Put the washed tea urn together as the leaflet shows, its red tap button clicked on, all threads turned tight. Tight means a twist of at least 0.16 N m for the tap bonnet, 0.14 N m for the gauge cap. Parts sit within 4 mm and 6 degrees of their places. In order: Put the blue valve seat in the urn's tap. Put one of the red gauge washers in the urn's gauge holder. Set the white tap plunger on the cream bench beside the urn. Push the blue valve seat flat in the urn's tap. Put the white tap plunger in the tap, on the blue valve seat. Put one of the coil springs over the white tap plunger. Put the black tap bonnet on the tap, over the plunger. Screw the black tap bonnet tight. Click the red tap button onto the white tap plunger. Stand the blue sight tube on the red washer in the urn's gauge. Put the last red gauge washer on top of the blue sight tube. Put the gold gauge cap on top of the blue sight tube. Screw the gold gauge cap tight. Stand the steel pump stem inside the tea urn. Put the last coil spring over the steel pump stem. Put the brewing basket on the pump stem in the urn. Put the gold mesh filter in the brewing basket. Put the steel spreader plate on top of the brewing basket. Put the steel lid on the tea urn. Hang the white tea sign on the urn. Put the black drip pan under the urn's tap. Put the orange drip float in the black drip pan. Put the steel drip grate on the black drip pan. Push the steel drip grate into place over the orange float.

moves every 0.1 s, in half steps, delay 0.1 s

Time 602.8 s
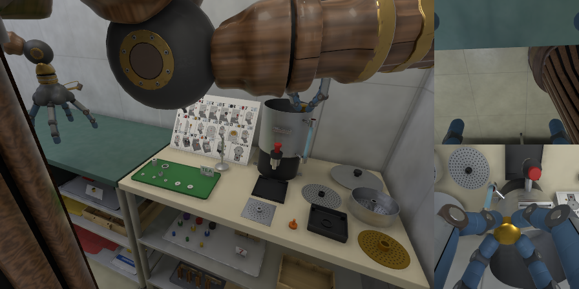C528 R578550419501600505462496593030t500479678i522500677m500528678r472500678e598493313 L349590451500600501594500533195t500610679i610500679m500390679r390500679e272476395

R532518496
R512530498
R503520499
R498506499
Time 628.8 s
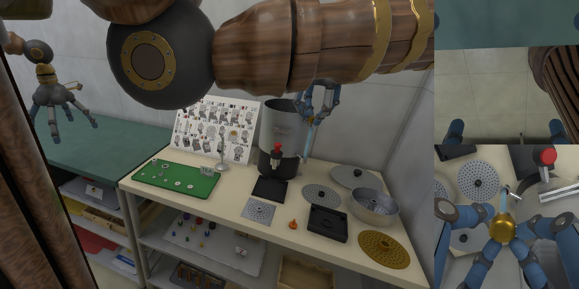C528 R583562421500600499494501600040t500466681i515514672m493525677r470507679e598495318 L349590451500600501594500533195t500610679i610500679m500390679r390500679e272476395

R502470494r506493500
R496458494t500508499m506498502
R478462495t500506500m502496501r499498500
R456478496t500503499i496499499m501495498r505499498e498484510
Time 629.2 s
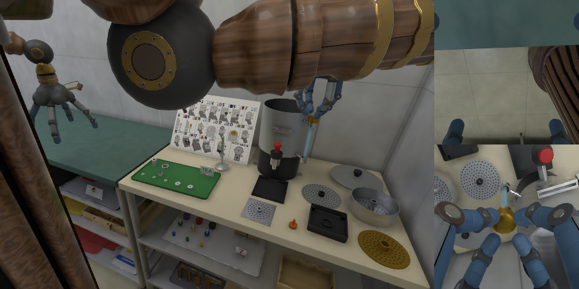C528 R582555420500600499494501600029t500476679i526500679m500524679r475500679e598492317 L349590451500600501594500533195t500610679i610500679m500390679r390500679e272476395

R428498500503500499500t500515492i477500489m500478488r523500488e497486516
R410512503503498499500t500501500i497500500m500499500r505500500e499500528
R402518506t500506498i492500496m500491496r508500496e499502537
R400524514502500501500t500493504i509500505m500510505r491500505
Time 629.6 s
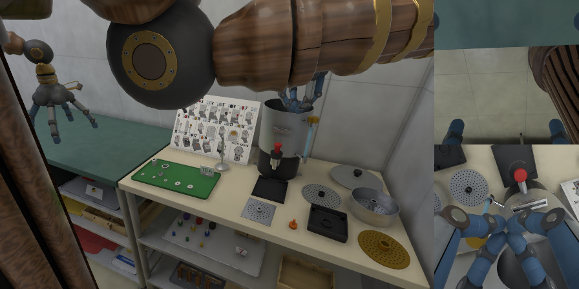C528 R563556421501600501493499600013t500482677i516500676m500515676r485500676e597490322 L349590451500600501594500533195t500610679i610500679m500390679r390500679e272476395

R404530522503500499500t500496502i505500503r494500503
R409534530500498500500i506500504m500508504e493512577
R415540540e489514587
R421544547e485522590
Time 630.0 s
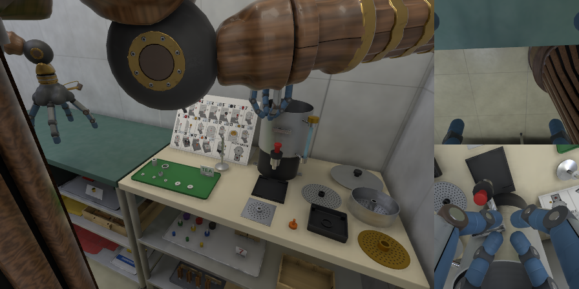C528 R543564428502600501492499600023t500479679i521500679m500521679r479500678e596492339 L349590451500600501594500533195t500610679i610500679m500390679r390500679e272476395

R424548550502498501500e481526590
R426548551501496503500e477532588
R429548550e474536587
R430548551501498503500e467532586
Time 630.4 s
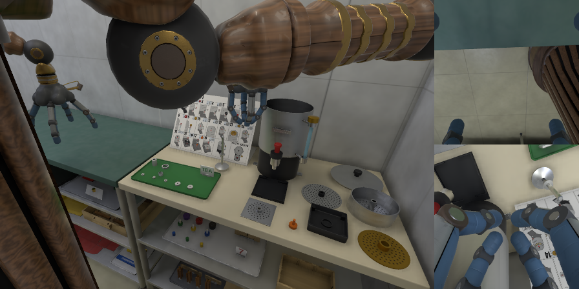C528 R526575440501600500491500600023t500479679i521500679m500521679r479500679e591499359 L349590451500600501594500533195t500610679i610500679m500390679r390500679e272476395

R432548551501496503500e465534581
R439544546e465532572
R453534534
R469520521501498503500
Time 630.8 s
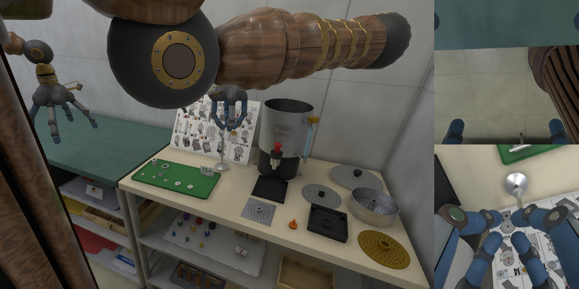C528 R513585451501600500489500599023t500479679i521500679m500521679r479500679e583505375 L349591451500600501594500533195t500610679i610500679m500390679r390500679e272476395

R488508508
R499500497502500501500
hold
hold
